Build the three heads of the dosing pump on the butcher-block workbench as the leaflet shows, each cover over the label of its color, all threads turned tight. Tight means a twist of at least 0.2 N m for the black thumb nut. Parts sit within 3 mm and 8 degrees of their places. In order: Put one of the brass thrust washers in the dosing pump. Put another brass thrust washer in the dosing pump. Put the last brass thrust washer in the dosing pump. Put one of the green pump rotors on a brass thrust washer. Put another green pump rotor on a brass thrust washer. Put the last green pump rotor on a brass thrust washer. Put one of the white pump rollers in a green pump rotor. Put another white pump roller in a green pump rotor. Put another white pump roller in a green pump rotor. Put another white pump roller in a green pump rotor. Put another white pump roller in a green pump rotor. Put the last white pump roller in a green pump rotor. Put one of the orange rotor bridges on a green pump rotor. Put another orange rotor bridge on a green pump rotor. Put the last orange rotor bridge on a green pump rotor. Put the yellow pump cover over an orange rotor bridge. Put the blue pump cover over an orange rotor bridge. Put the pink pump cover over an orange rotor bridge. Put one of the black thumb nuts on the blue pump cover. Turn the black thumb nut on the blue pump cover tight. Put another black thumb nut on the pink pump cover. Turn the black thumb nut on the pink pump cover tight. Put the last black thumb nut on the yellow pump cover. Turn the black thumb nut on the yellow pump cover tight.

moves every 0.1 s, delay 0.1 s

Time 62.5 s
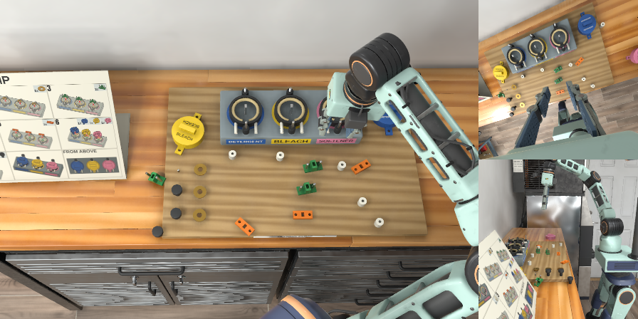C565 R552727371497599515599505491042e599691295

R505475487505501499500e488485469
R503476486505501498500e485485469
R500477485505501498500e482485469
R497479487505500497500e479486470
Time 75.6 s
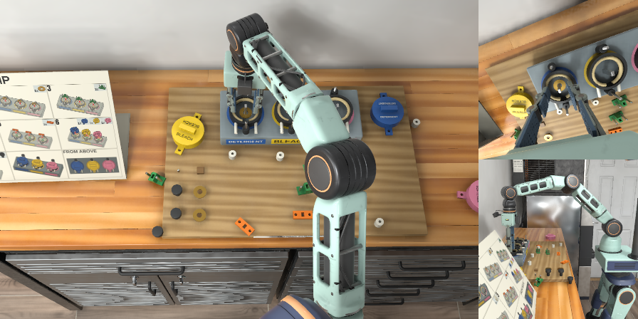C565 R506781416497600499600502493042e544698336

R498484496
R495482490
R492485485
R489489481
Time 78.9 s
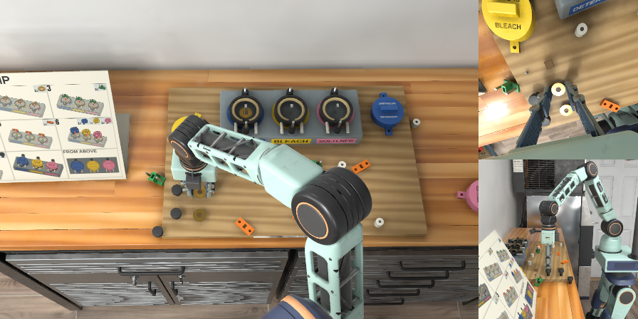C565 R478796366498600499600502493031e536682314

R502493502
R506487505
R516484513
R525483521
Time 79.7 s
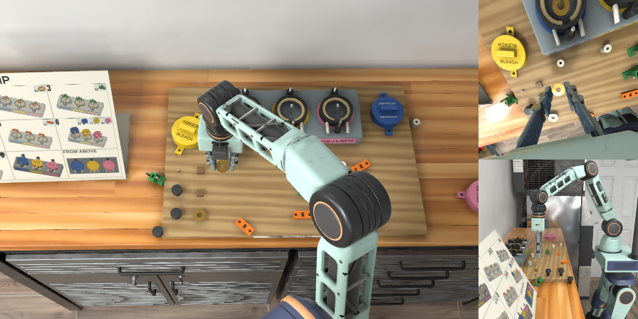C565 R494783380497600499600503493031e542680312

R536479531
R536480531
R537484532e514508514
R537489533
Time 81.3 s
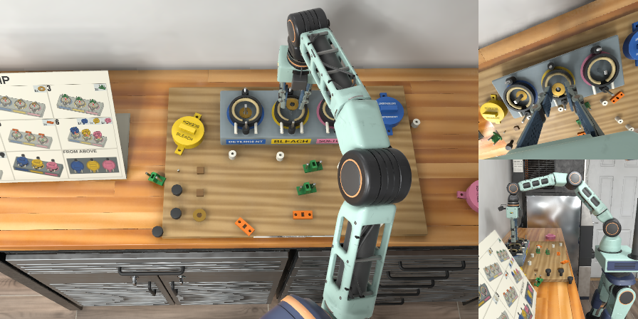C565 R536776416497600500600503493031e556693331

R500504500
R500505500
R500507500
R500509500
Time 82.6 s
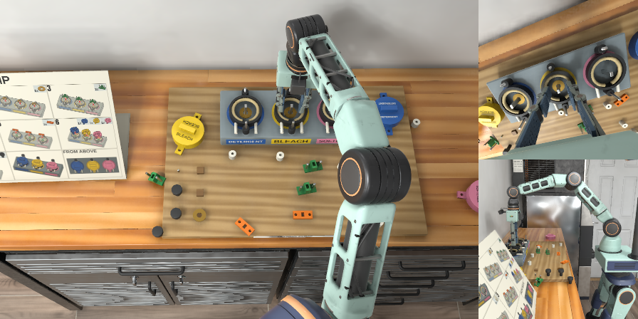C565 R536781416497600500600503493042e556694332

R499492499499501500500
R497485497
R492483491500503500500
R487486485500505500500
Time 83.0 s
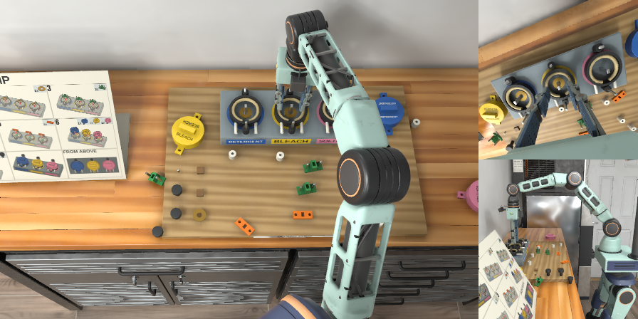C565 R535777415497600499600503491042e556694331

R483490481500507500500
R479493476500509500500
R473498468500512500500
R467503462500514500500
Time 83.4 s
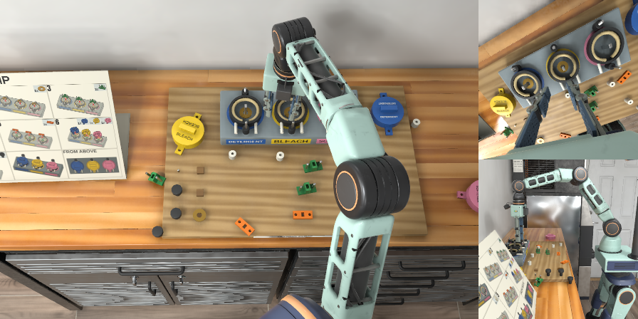C565 R526772406498600499598502479042e553687324

R464508460500514500500e490485476
R465511460499514500500
R465512460499514501500
R465511460500514501500
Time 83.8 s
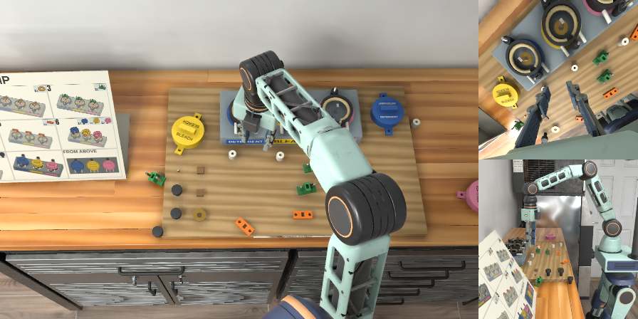C565 R511776388498600499591501458042e548680312

R465511460500515500500
R464512460499515500500
R464512460499514501500
R465512461499514501500
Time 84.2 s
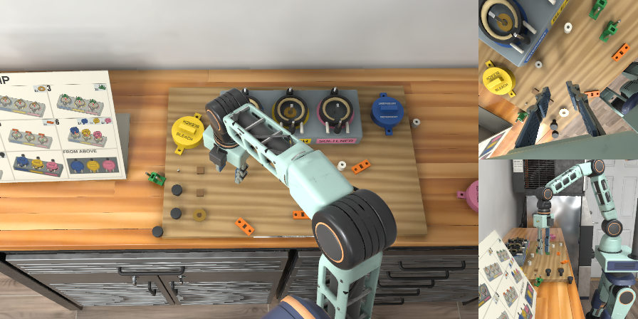C565 R495781370498600499579501439042e542676304

R465511461500515500500
R466511463500514500500
R474510471500510501500
R483507481499507501500
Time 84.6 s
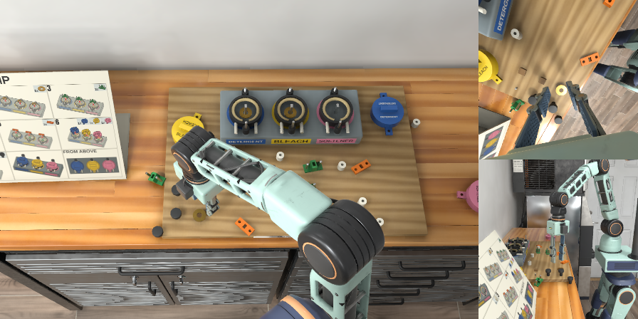C565 R480786353499600499565500424042e537675298

R492504490499504501500
R497501497
hold
hold
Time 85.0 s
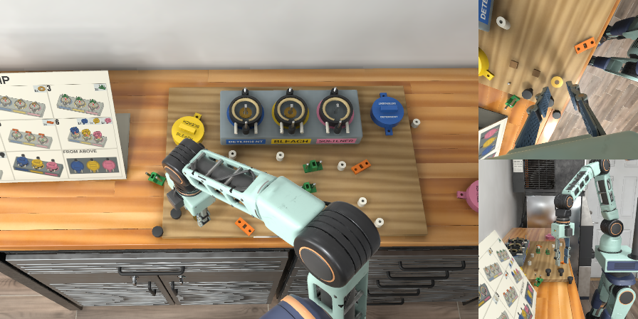C565 R477788349498600499561500421042e535675298

hold
hold
R502502502
R503505504
R503509504
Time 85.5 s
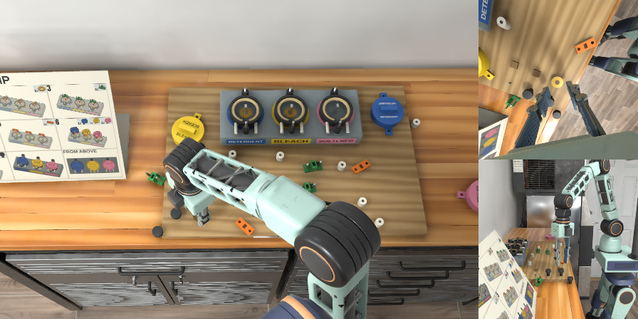C565 R477788350498600499561500421042e535675298

R502511503
R501512501
R501512500
R500510500
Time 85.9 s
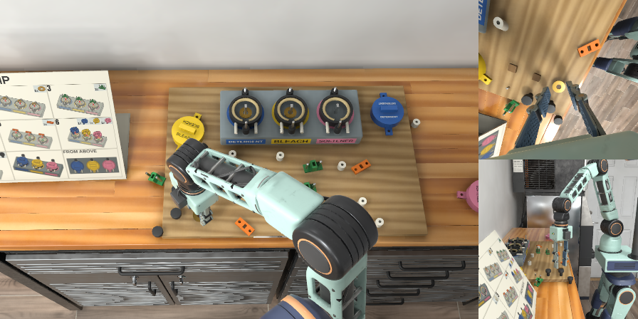C565 R478793351498600499561500421042e535676301

R500506500
hold
hold
hold
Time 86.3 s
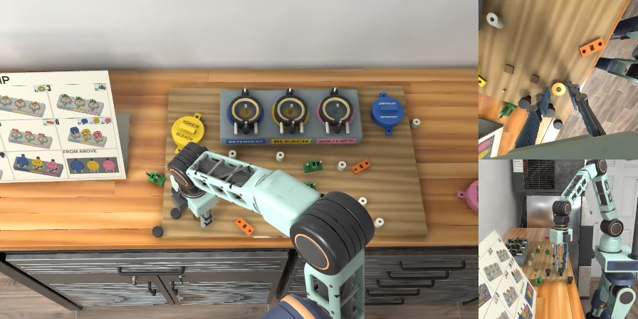C565 R478796351498600499561500421042e534677302

R500500500500500500480
hold
hold
R500499500
R502493501
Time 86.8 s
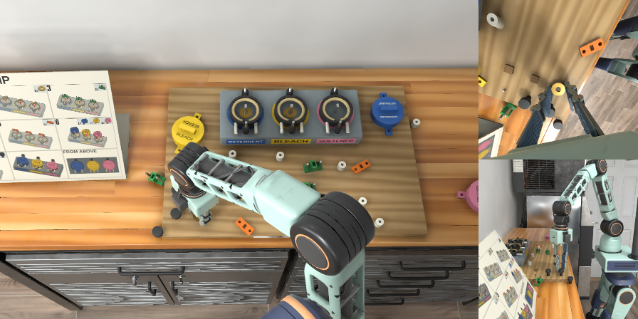C565 R478796351498600499561500421031e534676302

R505486504
R513485510
R523487517
R533488524
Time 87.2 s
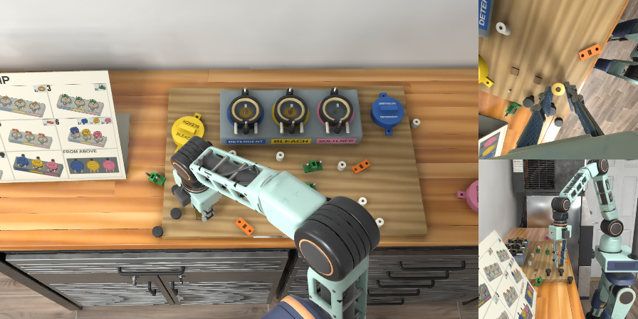C565 R481791353498600499561500421030e536675300

R539486528
R541486530500500499500
R542486531
R540486530
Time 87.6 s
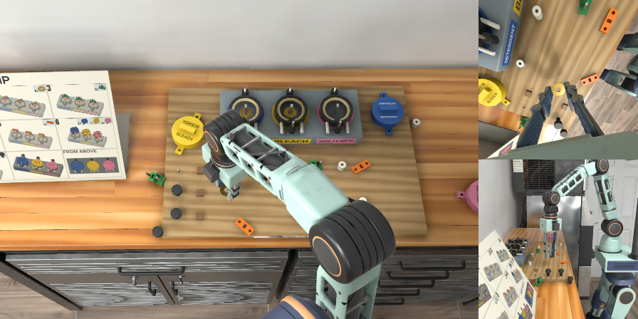C565 R497785365498600499561501421030e541675299

R541486530
R541485531
R541485531e514504512
R541486530
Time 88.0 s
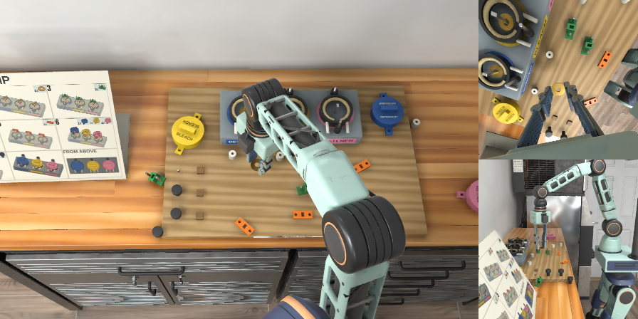C565 R515778379498600499561501421030e545676302

R541487531
R540489531
R542491532
R543495532
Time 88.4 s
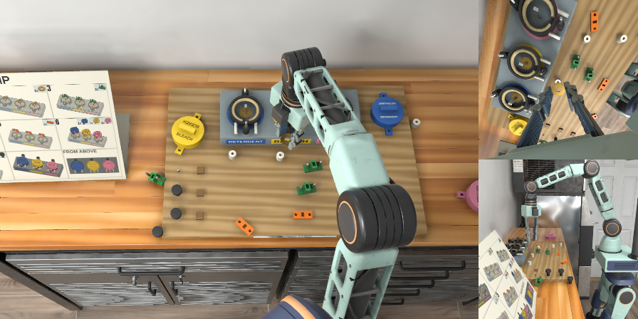C565 R533773393497600499562501421030e551679309

R542498532
R541499531
R538501530
R530503524
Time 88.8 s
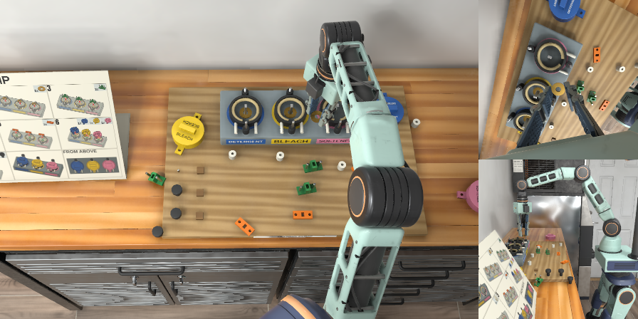C565 R552771407497600499562501421030e557685320

R521505517
R515509512
R512512508
R507509505
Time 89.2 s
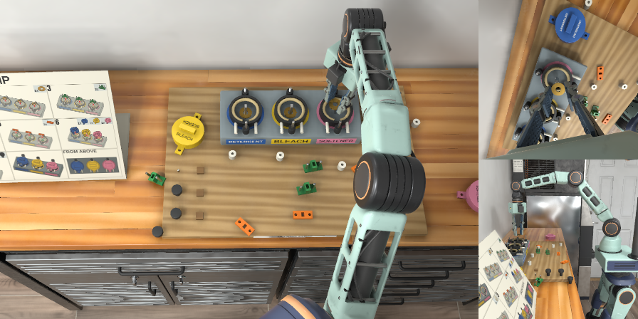C565 R563774415497600500562501421030e561692328

hold
hold
hold
R500501500
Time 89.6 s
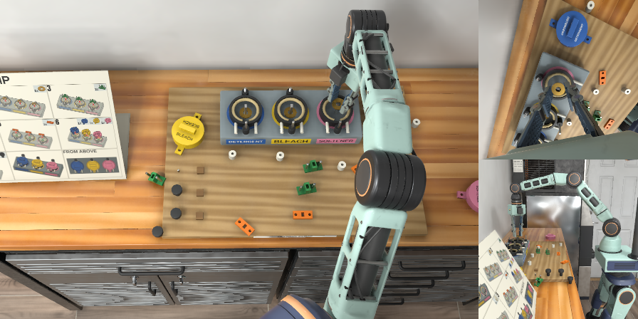C565 R565776417498600500561501421030e562693329

R500502501
R500504501
R499506500
R499508499
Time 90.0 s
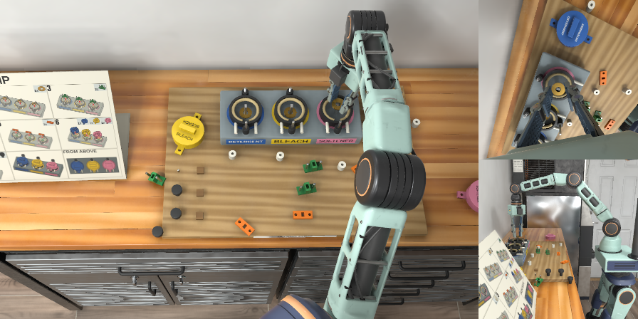C565 R565777417498600500561501421030e562693329

R500508500
R500507500
R500505500
hold
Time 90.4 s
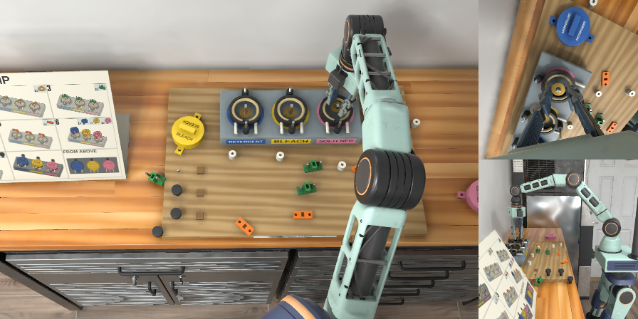C565 R565780417498600500561501421030e562693330

hold
R500500500
hold
R500500500500500500511
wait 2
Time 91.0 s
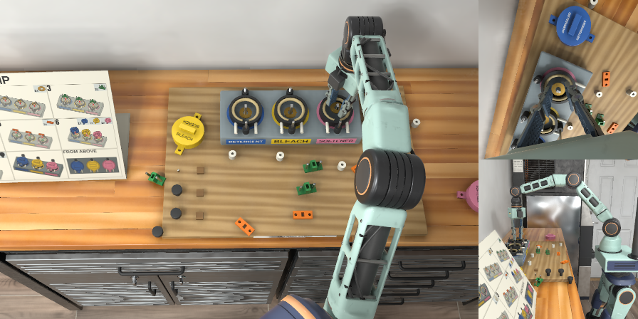C565 R565781417498600500561501421031e562694330

hold
R500499500
R500492500
R500484499
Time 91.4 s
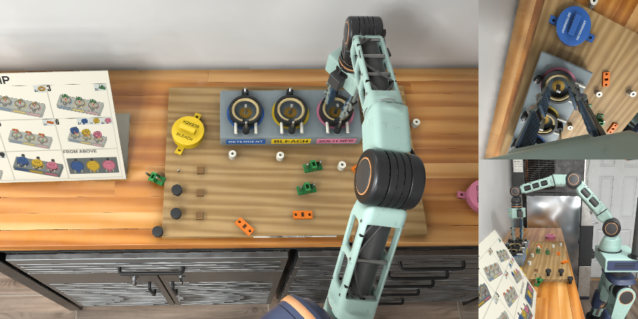C565 R565781417498600500561501421042e562694330

R498481496500502500500
R497482493500503500500
R495488488500505500500
R493494482500507500500
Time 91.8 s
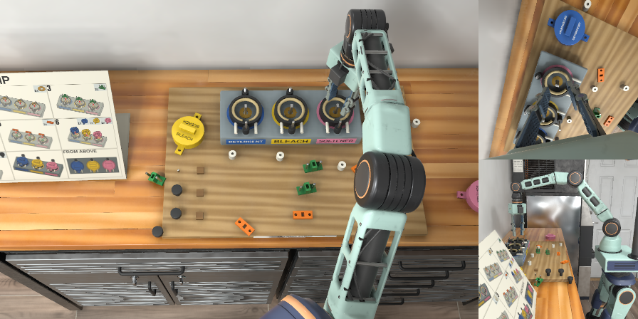C565 R564773415498600500560501420042e561691327

R488501473500511500500e496482476
R484507465500514500500
R482514461500515500500
R482521462499515500500
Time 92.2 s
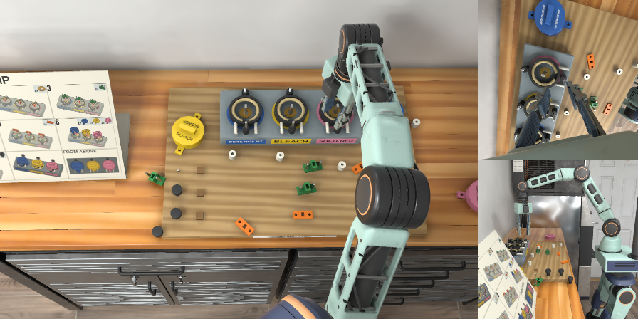C565 R559773404498600501546501411042e559683317

R483525465499514500500
R485524468500513501500
R488519475500510501500
R493513483499506500500
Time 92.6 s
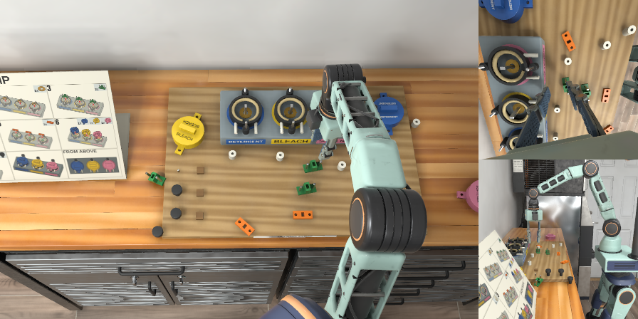C565 R551783388498600501525501403042e554677306

R496507492499503500500
R499502498
hold
hold
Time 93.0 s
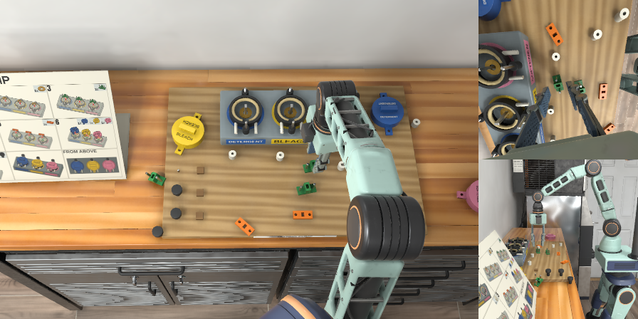C565 R549787383498600500519501402042e553676304

R500505500500500500490
R500509500
R500512501
R500512501
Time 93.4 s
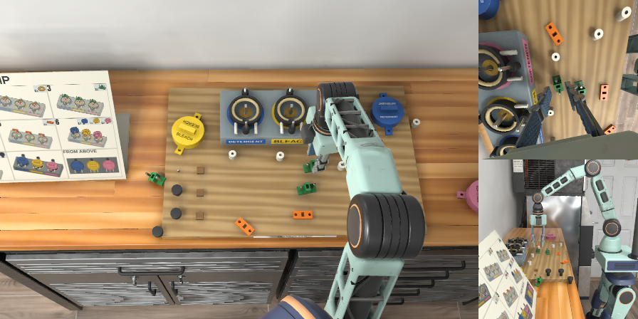C565 R549789383498600500519500402031e553677305

R500510500
R500507500
hold
hold
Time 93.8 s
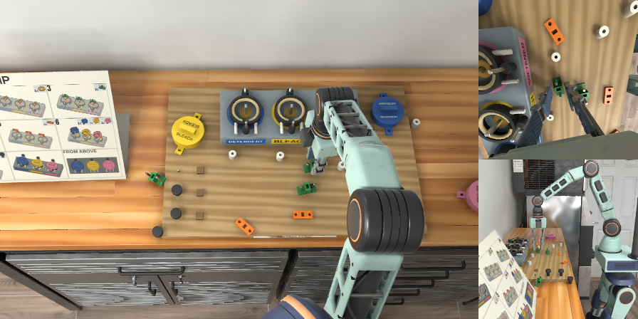C565 R549793384498600500519500402032e553678307

hold
R500500500500500500480
R500500500
hold
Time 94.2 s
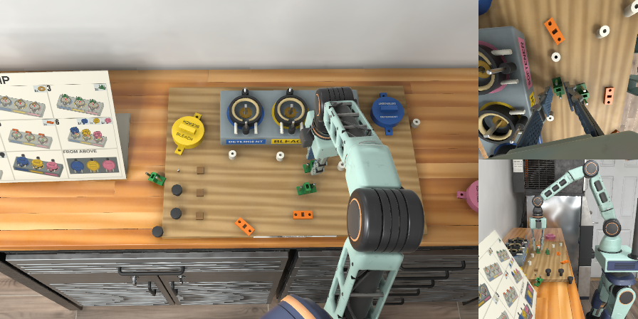C565 R549794384498600500519500402027e553678307

R500498500
R501490501
R502480504
R506471511500502500500
